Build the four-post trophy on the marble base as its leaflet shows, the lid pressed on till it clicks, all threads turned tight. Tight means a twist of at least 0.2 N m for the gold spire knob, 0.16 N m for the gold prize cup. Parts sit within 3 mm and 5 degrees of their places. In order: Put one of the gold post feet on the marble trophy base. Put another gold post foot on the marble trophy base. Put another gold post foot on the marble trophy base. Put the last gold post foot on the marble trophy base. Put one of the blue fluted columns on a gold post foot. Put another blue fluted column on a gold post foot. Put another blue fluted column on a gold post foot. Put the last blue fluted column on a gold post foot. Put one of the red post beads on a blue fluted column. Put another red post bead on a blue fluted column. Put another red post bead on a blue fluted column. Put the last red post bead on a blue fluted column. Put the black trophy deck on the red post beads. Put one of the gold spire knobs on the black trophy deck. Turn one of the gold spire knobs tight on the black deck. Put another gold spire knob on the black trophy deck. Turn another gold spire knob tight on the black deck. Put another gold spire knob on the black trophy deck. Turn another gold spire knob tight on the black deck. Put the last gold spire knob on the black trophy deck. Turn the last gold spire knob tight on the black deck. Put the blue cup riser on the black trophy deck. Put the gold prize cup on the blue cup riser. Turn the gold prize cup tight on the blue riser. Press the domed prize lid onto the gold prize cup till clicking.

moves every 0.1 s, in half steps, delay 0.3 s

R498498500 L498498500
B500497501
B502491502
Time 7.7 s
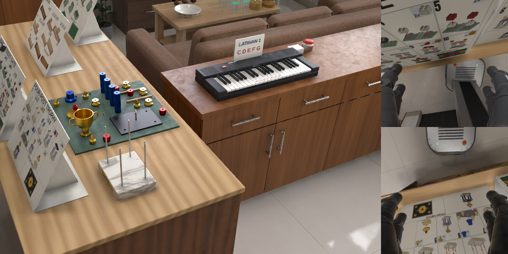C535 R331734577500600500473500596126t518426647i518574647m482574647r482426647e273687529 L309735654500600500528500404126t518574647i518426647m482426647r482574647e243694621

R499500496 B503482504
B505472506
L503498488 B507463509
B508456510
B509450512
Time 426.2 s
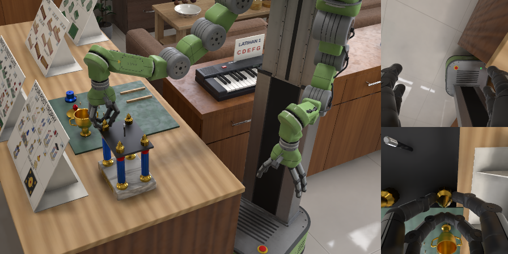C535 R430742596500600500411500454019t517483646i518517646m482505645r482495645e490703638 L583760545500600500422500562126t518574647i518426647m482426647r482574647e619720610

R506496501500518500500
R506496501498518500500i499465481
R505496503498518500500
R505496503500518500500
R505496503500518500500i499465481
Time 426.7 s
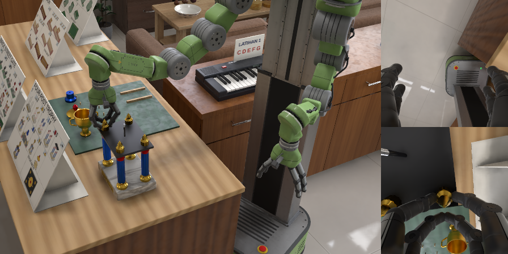C535 R430742597500600500405500468019t517482646i518518646m482505645r482495645e491703639 L583760545500600500422500562126t518574647i518426647m482426647r482574647e619720610

R506496501500518500500i499465481
R506496501500520500500i499465481
R506496501500520500500i498465481
R505496503500518500500i498465481
R505496503500518500500i498465481
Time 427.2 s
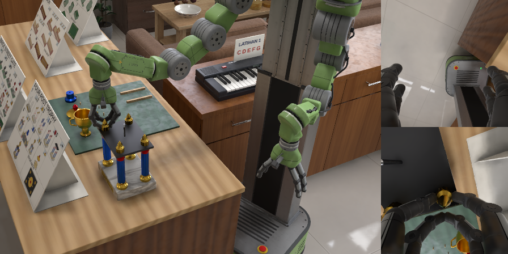C535 R431742597500600500402500482019t517482646i518518646m482505645r482495645e491704639 L583760545500600500422500562126t518574647i518426647m482426647r482574647e619720610

R506498501500520500500i498464481
R502498500500494500500i498465481
R501496502i498465481
Rt502525487i498464480
Ri498464480
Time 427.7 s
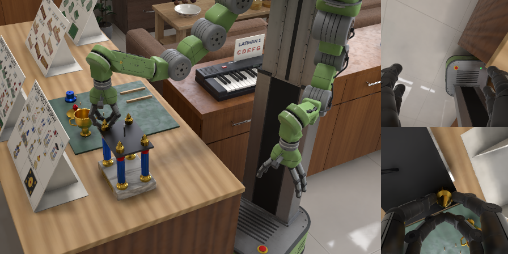C535 R431742597500600500401500490020t517482646i518518646m482505645r482495645e491704639 L584760545500600500422500562126t518574647i518426647m482426647r482574647e619720610

Ri498465480
Rt501515494i498479491m500480489r500520489
Rt500501499i500498499m500498499r500502499
Rt500499500i500501500m500501500r500499500
Rt500498500i500501500m500501500r500499500
Rt500498500i500501500m500501500r500499500
Rt500498500i500501500m500502500r500498500
Rt501492500i500507500m500511500r500489500
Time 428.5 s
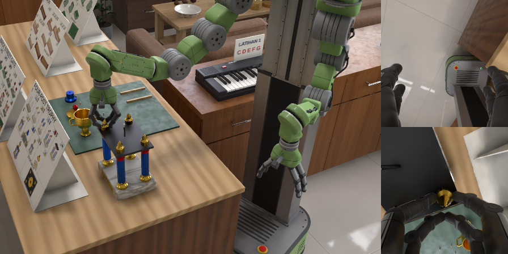C535 R431742597500600500401500488024t517480646i518521646m482507646r482493646e491704639 L584760545500600500422500562126t518574647i518426647m482426647r482574647e619720610

Rt501490500i500511499m500519500r500481500
Rt501493501i500508500r500482501
Rt500498500i500503500m500512500
Rt500501500i500498500
R502498500i500498500r500498500
hold
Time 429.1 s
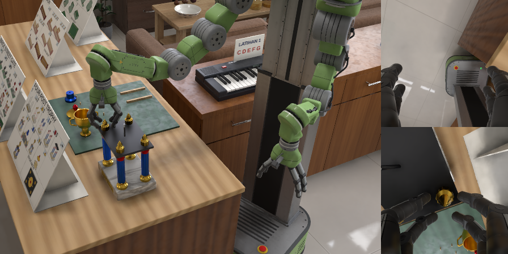C535 R431742597500600500401500489044t518470646i518530646m482524646r482476647e491704639 L584760545500600500422500562126t518574647i518426647m482426647r482574647e619720610

hold
R501470502500498502500
R498446508501496502500t500497501i500503501m500504501r500496500
R479456536503488507500t500495501i500505501m500505501r500495500
R460482567506478512500i500504500m500505500r500495500
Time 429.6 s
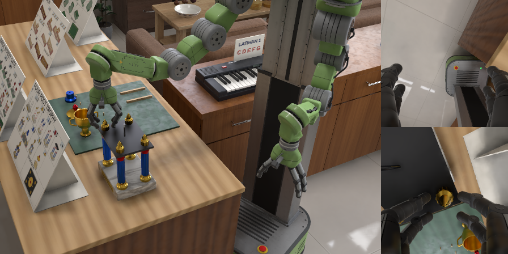C535 R431740597500600500401500488041t518472646i518528646m482528646r482472647e491703638 L583760545500600500422500562126t518574647i518426647m482426647r482574647e619720610

R448502580507476512500
R445512586507478512500
R445518586507478512500
R447518586507476512500
R449516585509478512500
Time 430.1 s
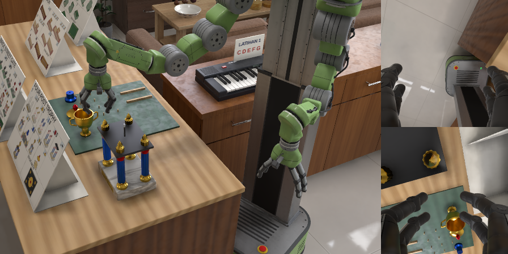C535 R420736614490599504405492471050t518467647i518532647m482533646r482467647e488703645 L584760545500600500422500562126t518574647i518426647m482426647r482574647e619720610

R449514587509478512500
R450512589510478511500
R452512590512478511500
R452514590511476513500
R453512588511476513500
